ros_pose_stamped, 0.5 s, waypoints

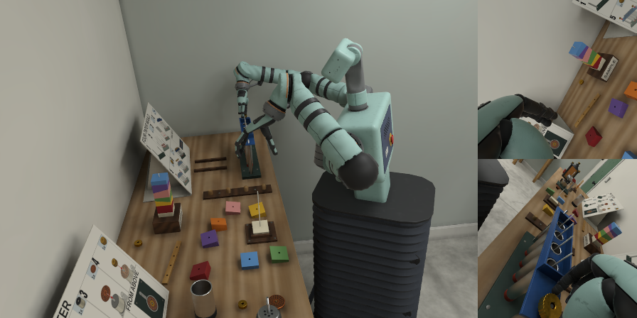R 585 -197 1052, 1 1 -100, -19 98 1, 20, tips 13 17 104, 13 62 105, 6 37 62. L 247 421 1222, -9 20 -98, -93 -37 1, 81, tips 13 10 103, 18 -89 104, 3 -90 105. Base. Camera -176 1335 1748, 41 -78 -47, -90 -42 -9
right_pose: {position: {x: 0.5851, y: -0.1969, z: 1.0521}, orientation: {x: -0.096, y: 0.995, z: 0.004, w: 0.003}}
right_gripper: {position: 0.0202}
right_thumb: {thumb_x: 0.0131, thumb_y: 0.0166, thumb_z: 0.1042}
right_index: {index_x: 0.0132, index_y: 0.0623, index_z: 0.1052}
right_middle: {middle_x: 0.0055, middle_y: 0.0365, middle_z: 0.0622}
left_pose: {position: {x: 0.2474, y: 0.4207, z: 1.2220}, orientation: {x: -0.822, y: 0.560, z: 0.092, w: 0.057}}
left_gripper: {position: 0.0806}
left_thumb: {thumb_x: 0.0127, thumb_y: 0.0103, thumb_z: 0.1033}
left_index: {index_x: 0.0178, index_y: -0.0890, index_z: 0.1043}
left_middle: {middle_x: 0.0034, middle_y: -0.0895, middle_z: 0.1052}
base: {forward: 0.0000, left: 0.0000, turn_left: 0.000}

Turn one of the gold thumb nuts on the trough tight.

right_pose: {position: {x: 0.5856, y: -0.1969, z: 1.0514}, orientation: {x: -0.095, y: 0.995, z: 0.001, w: 0.002}}
right_gripper: {position: 0.0140}
right_thumb: {thumb_x: 0.0131, thumb_y: 0.0206, thumb_z: 0.1042}
right_index: {index_x: 0.0132, index_y: 0.0583, index_z: 0.1052}
right_middle: {middle_x: 0.0055, middle_y: 0.0366, middle_z: 0.0618}
left_pose: {position: {x: 0.2472, y: 0.4206, z: 1.2221}, orientation: {x: -0.822, y: 0.560, z: 0.092, w: 0.057}}
